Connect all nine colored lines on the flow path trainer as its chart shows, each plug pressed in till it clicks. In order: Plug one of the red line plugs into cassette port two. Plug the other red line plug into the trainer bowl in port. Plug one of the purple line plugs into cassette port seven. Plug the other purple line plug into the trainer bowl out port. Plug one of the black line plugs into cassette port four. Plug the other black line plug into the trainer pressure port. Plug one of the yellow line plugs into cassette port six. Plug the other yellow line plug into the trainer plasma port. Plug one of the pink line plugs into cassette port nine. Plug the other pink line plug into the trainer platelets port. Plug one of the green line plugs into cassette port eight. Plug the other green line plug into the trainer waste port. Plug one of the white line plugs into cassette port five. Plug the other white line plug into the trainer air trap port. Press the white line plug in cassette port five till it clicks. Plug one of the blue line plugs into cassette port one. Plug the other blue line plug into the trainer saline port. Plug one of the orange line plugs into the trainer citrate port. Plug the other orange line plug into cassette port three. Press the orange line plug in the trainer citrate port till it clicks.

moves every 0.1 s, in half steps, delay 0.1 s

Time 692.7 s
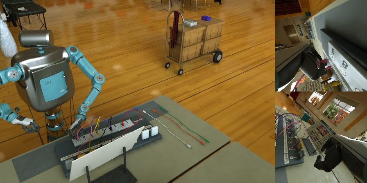C532 R352740514536593489589462474010t517530606i518565608m506544574e246691544 L399793558542555427587500550002t517466607i519444608m507455562e423738667

hold
hold
hold
hold
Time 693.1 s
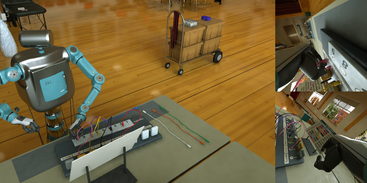C532 R352740514536593489589462474010t517530606i518565608m506544574e246691544 L399793558542555427587500550002t517466607i519444608m507455562e423738667

hold
hold
hold
hold
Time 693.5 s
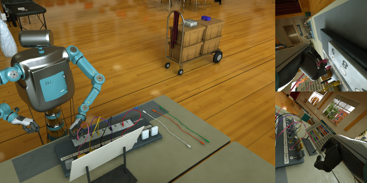C532 R352740514536593489589462474010t517530606i518565608m506544574e246691544 L399793558542555427587500550002t517466607i519444608m507455562e423738667

hold
hold
hold
hold
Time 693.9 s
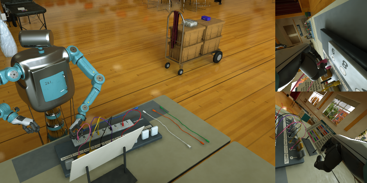C532 R352740514536593489589462474010t517530606i518565608m506544574e246691544 L399793558542555427587500550002t517466607i519444608m507455562e423738667

hold
L498504498492502497500
L496510498485502493500
L496516500483500491500t501493497i501507496m500500501
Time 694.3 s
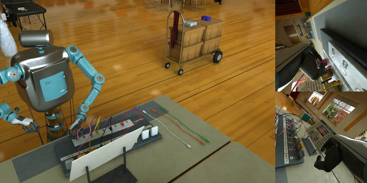C532 R352740514536593489589462474010t517530606i518565608m506544574e246691544 L399793558542553426587500549002t517466607i519444608m507455562e422739668

L496516500483498491500
L498514502
L498508502496500498500
L500506500
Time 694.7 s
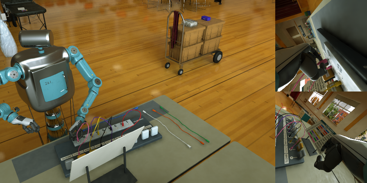C532 R352740514536593489589462474010t517530606i518565608m506544574e246691544 L398795558545543421587500550002t517466607i519444608m507455563e414748672

L500506500
L500504502
L500506504
L500506504t502492496
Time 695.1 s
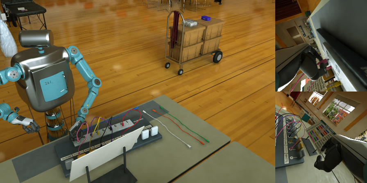C532 R352740514536593489589462474010t517530606i518565608m506544574e246691544 L398796558545542421587500549002t517466607i519444608m507455563e414749673

L500506504t502490496i502509495
L500506502506500504500t502489495i502510494
L502504502510500505500t502488494i502511493
L504504502515500507500t503486493i503512492
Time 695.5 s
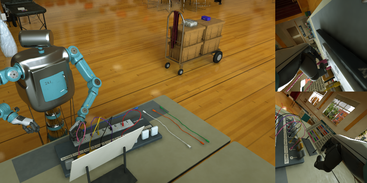C532 R352740514536593489589462474010t517530606i518565608m506544574e246691544 L398797559544543421587501549002t517466606i519444608m507455563e414749673

L504506504515500509500i501513491
L506504504515500509500i500514491
L504504504515500507500
hold
